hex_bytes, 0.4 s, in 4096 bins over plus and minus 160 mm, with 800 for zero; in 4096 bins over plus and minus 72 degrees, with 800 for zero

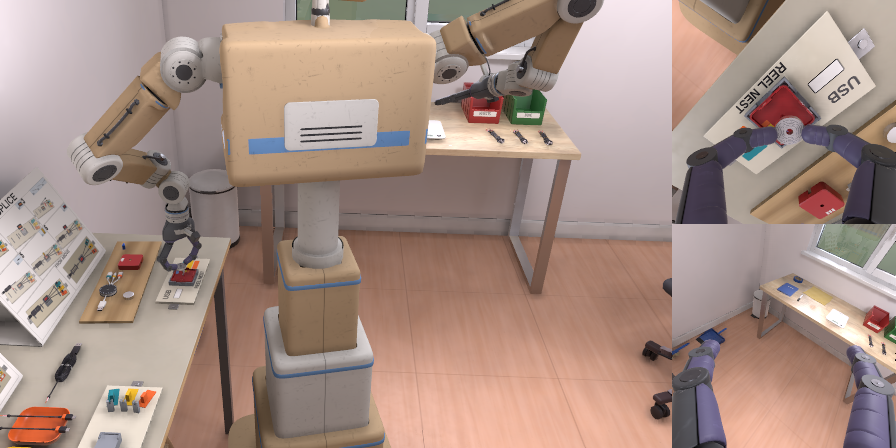R 354 533 1689, -41 41 82, 83 -21 52, 126, tips 0 -74 146, 0 74 147. L -386 952 1437, -1 100 0, -67 -1 -74, 21, tips 0 24 130, 0 -14 131. Base. Camera 1001, 1 49 87, 100 -3 0

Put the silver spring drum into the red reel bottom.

8008008008008008000008008008008008008008057B781D800800800F26800800800800800800800800800
